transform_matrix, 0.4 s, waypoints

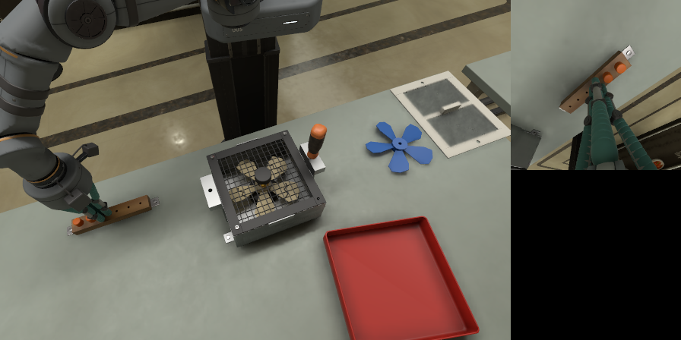R 483 -423 33, 1 0 -100, 19 -98 0, 8. Base. Camera 807 -63 687, -50 4 -86, 15 99 -4
matrix: 0.981 0.194 0.005 0.483 0.194 -0.981 -0.003 -0.423 0.004 0.004 -1.000 0.033; gripper: 0.008
base: 0.000 0.000 0.000

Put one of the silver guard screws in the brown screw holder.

matrix: 0.981 0.194 0.005 0.483 0.194 -0.981 -0.003 -0.422 0.004 0.004 -1.000 0.033; gripper: 0.020
